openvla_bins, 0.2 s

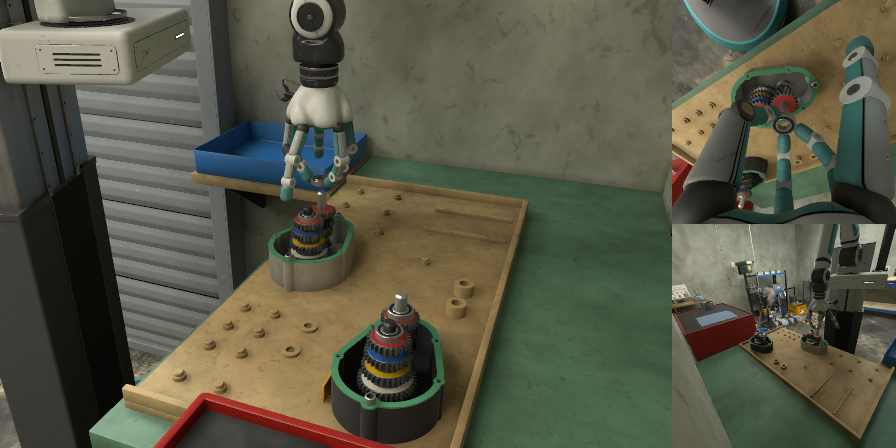R -25 -80 995, 1 90 43, 97 10 -23, 27, tips 0 -22 146, 98 -31 141, 13 18 146, -13 17 146, -89 -29 145. Base. Camera 527, 0 -90 -43

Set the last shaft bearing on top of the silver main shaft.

129 133 131 126 127 130 20 128 128 128 128 128 128 128 128 128 128 128 128 128 128 128 128 128 128
